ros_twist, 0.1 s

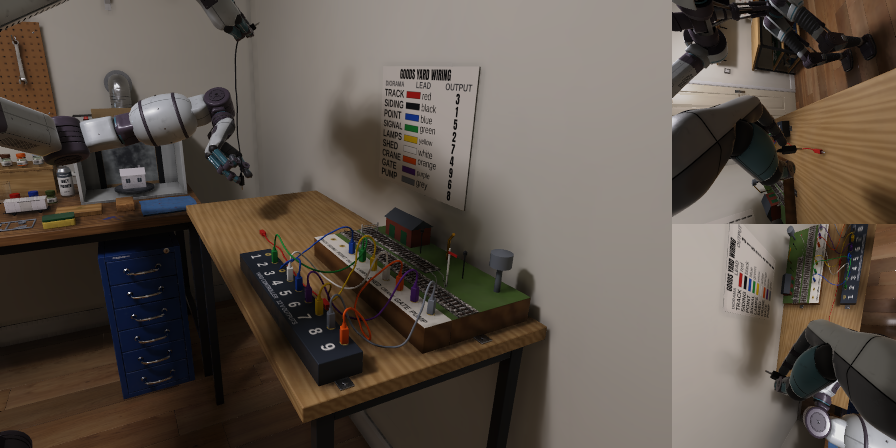R 734 371 538, 66 67 -35, 21 -60 -77, 0, tips 23 43 154, 24 70 155, 8 56 78. L 706 403 156, 48 -51 -71, 75 66 4, 17, tips 22 -31 153, 23 -84 155, 9 -55 93. Base. Camera 417 -832 445, 41 85 -33, 90 -43 1

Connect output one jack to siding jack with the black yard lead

right_twist: {linear: {x: 0.000, y: 0.000, z: 0.000}, angular: {x: 0.00, y: 0.00, z: 0.00}}
right_gripper: {position: 0.000}
right_thumb: {thumb_x: 0.000, thumb_y: 0.000, thumb_z: 0.000}
right_index: {index_x: 0.000, index_y: 0.000, index_z: 0.000}
right_middle: {middle_x: 0.000, middle_y: 0.000, middle_z: 0.000}
left_twist: {linear: {x: -0.009, y: 0.004, z: 0.000}, angular: {x: 0.00, y: 0.00, z: 0.00}}
left_gripper: {position: 0.012}
left_thumb: {thumb_x: 0.000, thumb_y: -0.030, thumb_z: 0.000}
left_index: {index_x: 0.000, index_y: 0.030, index_z: 0.000}
left_middle: {middle_x: 0.000, middle_y: 0.000, middle_z: 0.000}
cmd_vel: {linear: {x: 0.000, y: 0.000}, angular: {z: 0.00}}
